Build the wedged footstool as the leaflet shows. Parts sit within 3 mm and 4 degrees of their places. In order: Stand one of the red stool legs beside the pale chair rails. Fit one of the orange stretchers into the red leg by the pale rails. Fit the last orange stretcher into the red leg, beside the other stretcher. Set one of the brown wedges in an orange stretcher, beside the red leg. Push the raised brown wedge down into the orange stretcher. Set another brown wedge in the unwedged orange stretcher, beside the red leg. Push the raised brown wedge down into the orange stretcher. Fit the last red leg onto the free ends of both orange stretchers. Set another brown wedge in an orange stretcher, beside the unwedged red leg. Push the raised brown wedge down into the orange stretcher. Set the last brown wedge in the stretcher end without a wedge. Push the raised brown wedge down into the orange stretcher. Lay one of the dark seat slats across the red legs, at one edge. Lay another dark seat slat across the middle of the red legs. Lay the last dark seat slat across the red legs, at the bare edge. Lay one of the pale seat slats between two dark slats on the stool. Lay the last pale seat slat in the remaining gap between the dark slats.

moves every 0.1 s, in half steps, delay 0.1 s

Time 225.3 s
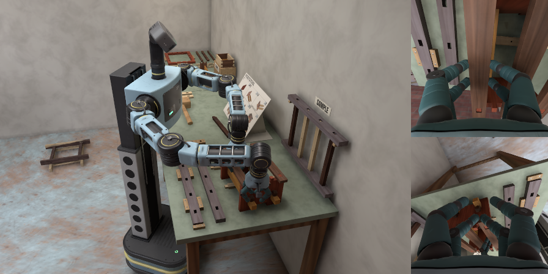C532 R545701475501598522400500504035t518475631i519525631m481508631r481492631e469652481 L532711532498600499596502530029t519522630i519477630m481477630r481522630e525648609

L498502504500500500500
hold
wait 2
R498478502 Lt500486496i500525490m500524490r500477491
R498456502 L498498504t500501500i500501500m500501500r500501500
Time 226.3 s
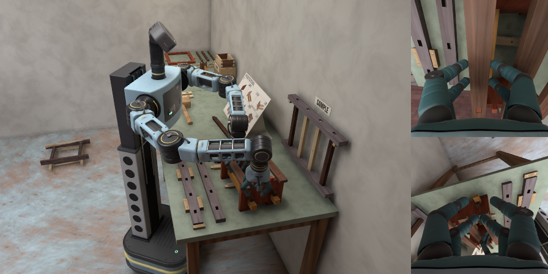C532 R545692475501598522400500504035t518475631i519525631m481508631r481492631e470649481 L532710532498600499595502530040t519528630i519472631m481472631r481528630e525648609

L498434502t500508500i500492500m500492500r500509500
L498418502r500504500
L498418502t500501501r500501501
L498432504t500500501
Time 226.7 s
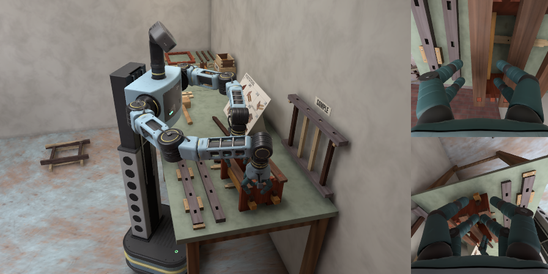C532 R545691475501598522400500504035t518475631i519525631m481508631r481492631e470648482 L532698532498600499595502530056t519536631i519464631m481464631r481536631e525643609

L498456504
L498476504
hold
hold
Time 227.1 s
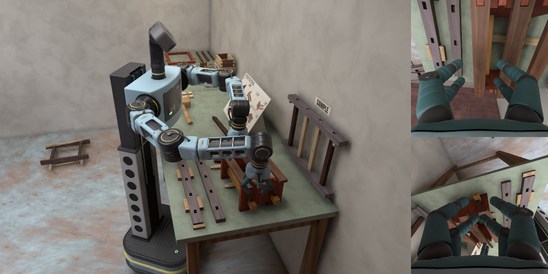C532 R545691475501598522400500504035t518475631i519525631m481508631r481492631e470648482 L532694532498600499595502530055t519536631i519464631m481464631r481536631e525640609

hold
hold
B497502504
B487509513
R496496506 B473518526
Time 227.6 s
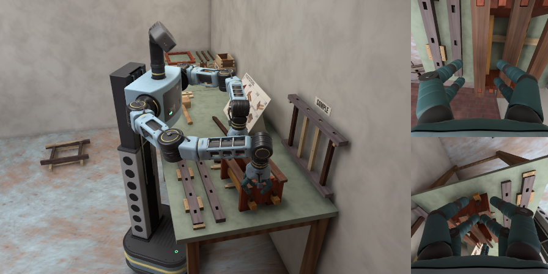C532 R546692477500597523400500503035t518475631i519525631m481508631r481492631e471648484 L532695534498600500595502531055t519536631i519464631m481464631r481536631e523640612

B462526538
B456530544
B457530543
B464525535
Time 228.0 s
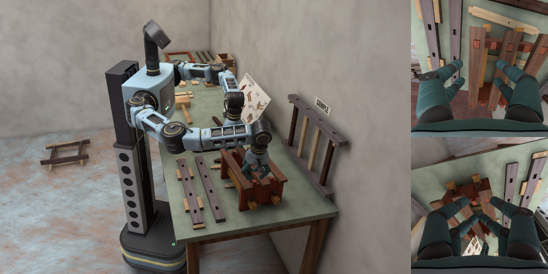C532 R546690506499598522400500493035t518475631i519525631m481508631r481492631e471648505 L527694561498600498591502540055t519536631i519464631m481464631r481536631e509640639

B477516524
hold
hold
hold
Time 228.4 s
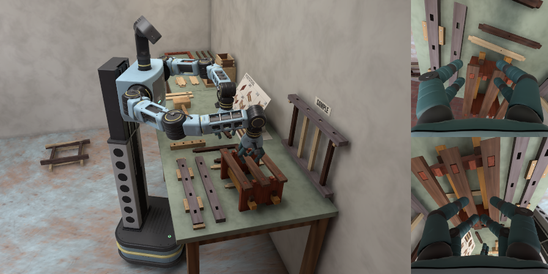C532 R545691520497598522401500487035t518475631i519525631m481508631r481492631e472648513 L523694574498600498589503546055t519536631i519464631m481464631r481536631e503640647

hold
hold
hold
hold
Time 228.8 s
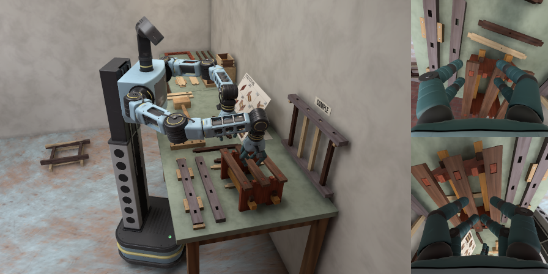C532 R546691519497598522401500487035t518475631i519525631m481508631r481492631e471648512 L524694573498600499589502546055t519536631i519464631m481464631r481536631e503640648

hold
L500500504t500499500i500501501m500501501r500499500
R498498502 L504502526500496500500t500497499i500505500m500505500r500495499
L506504554500492500500t500491498i500514498m500514498r500486498
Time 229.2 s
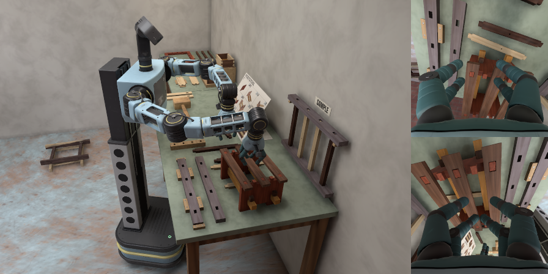C532 R546691519497597522401500487035t518475631i519525631m481508631r481492631e471648513 L524694573498600499589502546054t519535631i519465631m481464631r481535631e503640648

L510508591500486500500t500496499i500506499m500506499r500494499
L513514625500482500500t500502501i500497501m500497501r500503501
L512518649500478500500t500504501i500494501
L510520666500474500500m500495501r500505501
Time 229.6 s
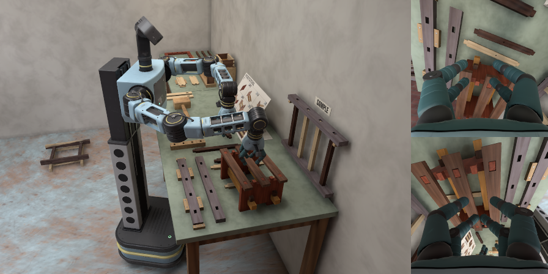C532 R546691519497598522401500487035t518475631i519525631m481508631r481492631e471648513 L526696586499600498586502552046t519532631i519470631m481470631r481530631e509640665

L502522674502472500500i500498500
L496522677502472502500
L492522677502472502500
L490522677502472502500
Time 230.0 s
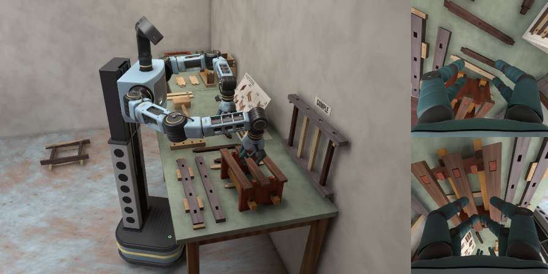C532 R546691519497598522401500487035t518475631i519525631m481508631r481492631e471648512 L527699612500600498577502563050t519533631i519467631m481467631r481533631e509640691

L490522677502472502500
L490522677502472502500
L488522677502472502500
L488522677502472502500
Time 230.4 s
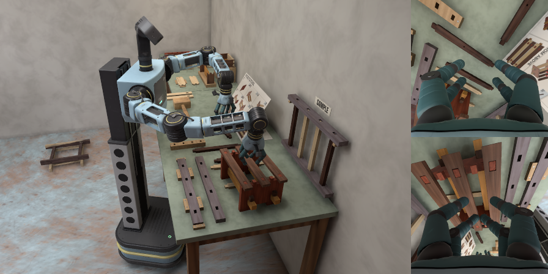C532 R546691519497598522401500487035t518475631i519525631m481508631r481492631e471648513 L526703639500600497567502574050t519533631i519467631m481467631r481533631e499643716

L486522677504472502500
L484522676504472502500
L476522674504474500500
L468522673502474500500
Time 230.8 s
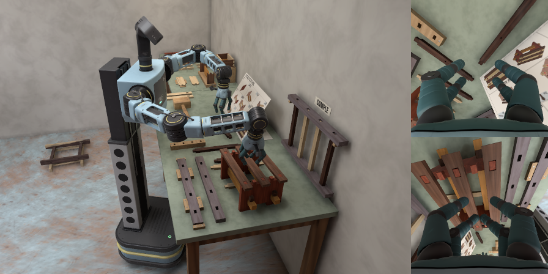C532 R546691519497598522401500487035t518475631i519525631m481508631r481492631e471648513 L524706669500600498554502584050t519533631i519467631m481467631r481533631e481646734

L456520672502472500500
L444518668502472502500
L431516663502472502500
L419514658504474502500e333526526
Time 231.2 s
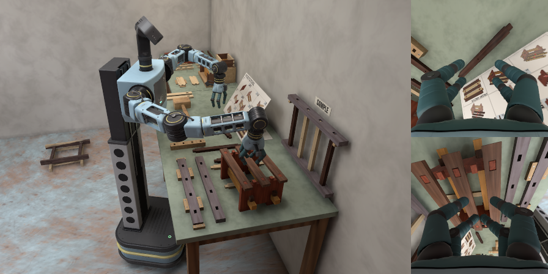C532 R546691519497598522401500487035t518475631i519525631m481508631r481492631e471648513 L518709692500600498543502590050t519533631i519467631m481467631r481533631e457650745

L406510651504474502500
L398510646502476502500
L392510640502476502500
L387508638502476502500
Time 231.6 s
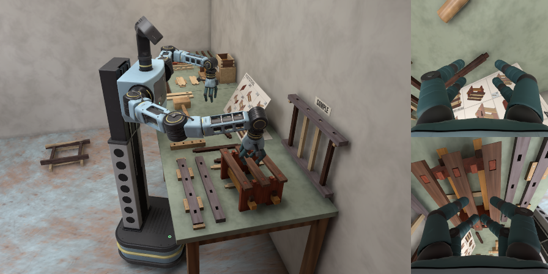C532 R546691519497598522401500487035t518475631i519525631m481508631r481492631e471648513 L504711715500600498530502595050t519533631i519467631m481467631r481533631e430654745

L385508638502476502500e352512452
L383508637502476502500e368510445
L383508637502476502500e390506444
L383508637502478502500e406502444
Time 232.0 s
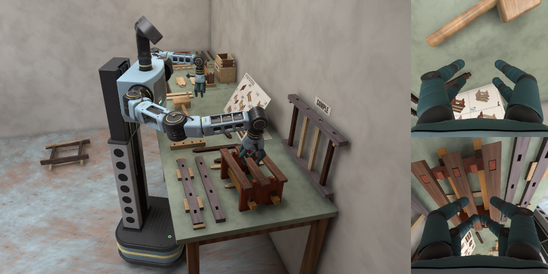C532 R546691519497598522401500487035t518475631i519525631m481508631r481492631e472648513 L485713738500600498516502599050t519533631i519467631m481467631r481533631e409655738

L383506637502478502500e424498449
L383508637502476502500
L383510637502476502500e456450469
L383510637502476502500e475404480
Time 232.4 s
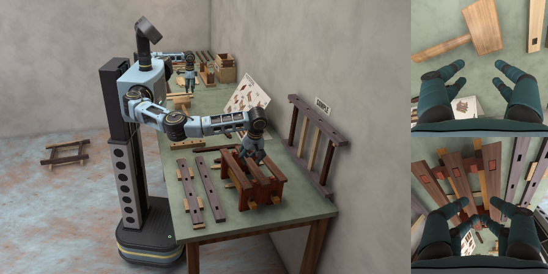C532 R546691519497598522401500487035t518475631i519525631m481508631r481492631e472648513 L468714759500600498504502600050t519533631i519467631m481467631r481533631e398654730

L381510637504476500500e493396490
L381512637504476500500e502434498
L379518635506478500500e504478502
L379528631504478500500e509508507
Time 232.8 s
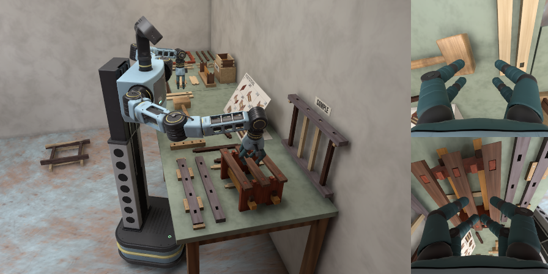C532 R546691519497598522401500487035t518475631i519525631m481508631r481492631e472648513 L453716777500600498493502600050t519533631i519467631m481467631r481533631e397642729

L378542621504480502500e515526515
L383556608504482502500e521540521
Re500500500 L402574585504484502500e526550522
L426586561e528558522
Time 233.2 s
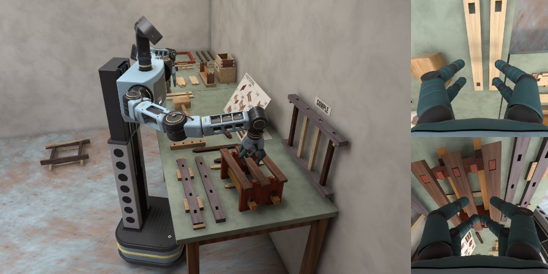C532 R546691520497598522401500487035t518475631i519525631m481508631r481492631e472648513 L435723795501600499483501599050t519533631i519467631m481467631r481533631e400648732

L453586537502492502500
L475574520
L489550509
hold
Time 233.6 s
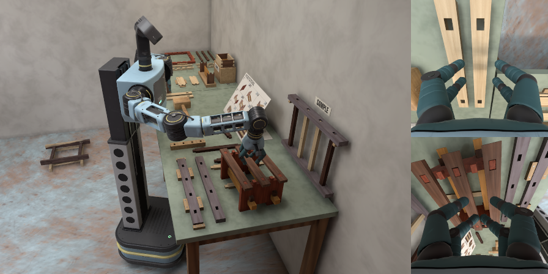C532 R546691520497598522401500487035t518475631i519525631m481508631r481492631e472648513 L428735802500600499479501598050t519533631i519467631m481467631r481533631e403655734

L496510500
hold
hold
hold
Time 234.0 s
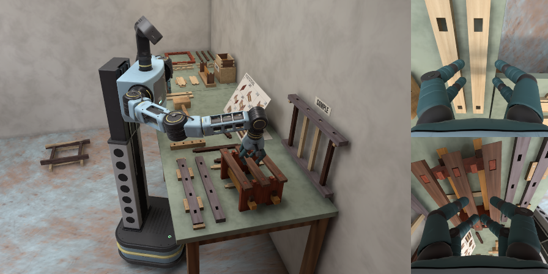C532 R546691520497598522401500487035t518475631i519525631m481508631r481492631e472648513 L428738802500600500479500598050t519533631i519467631m481467631r481533631e404656735

hold
hold
L498498496
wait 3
L498500498
hold
hold
L498514498
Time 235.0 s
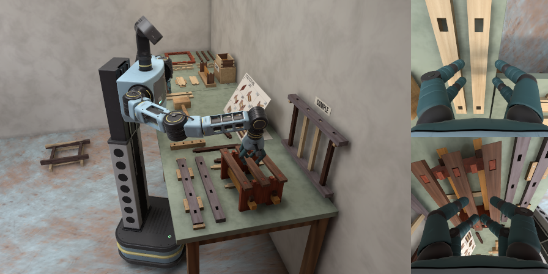C532 R546691520497598522401500487035t518475631i519525631m481508631r481492631e472648513 L428738802500600500479500598050t519533631i519467631m481467631r481533631e403655734

L496530500
L496542500
L498544500
L498534500
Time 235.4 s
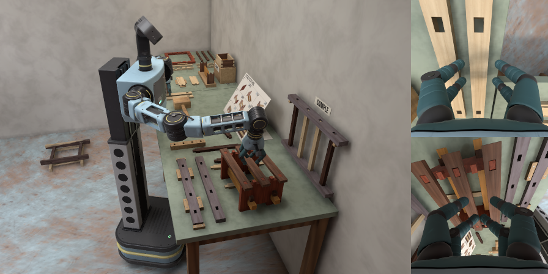C532 R546691520497598522401500487035t518475631i519525631m481508631r481492631e472648513 L428743802500600500479500598050t519533631i519467631m481467631r481533631e405658735

hold
hold
L498500498
hold
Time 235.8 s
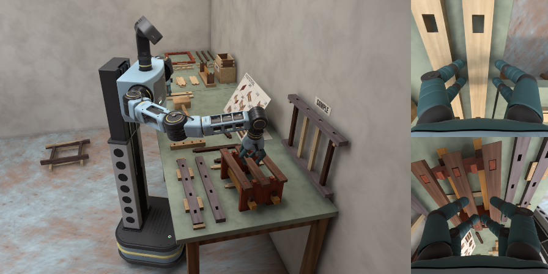C532 R546691519497598522401500487035t518475631i519525631m481508631r481492631e472648513 L428746802500600500479500598050t519533631i519467631m481467631r481533631e406660735

hold
Lt500494500i500506500m500506500r500494500
Lt500488500i500512500m500512500r500488500
Lt500488500i500512500m500512500r500488500
Lt500493498i500512497m500512497r500488497
Lt500485494i500526490m500526490r500475490
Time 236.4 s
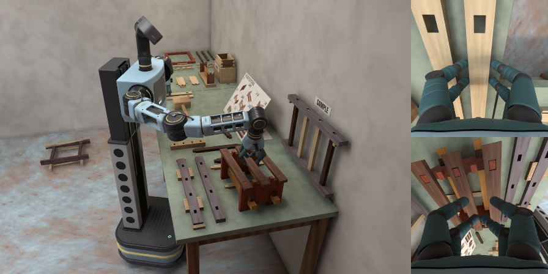C532 R546691520497598522401500487035t518475631i519525631m481508631r481492631e472648513 L428746802500600500479500598031t519524631i519476631m481476631r481524631e406660735

Lt500474488i500539478m500539478r500461478
L498496500t500473487i500541476m500541476r500459476
L498480498m500541476r500459476
L498460498t500473488i500541476
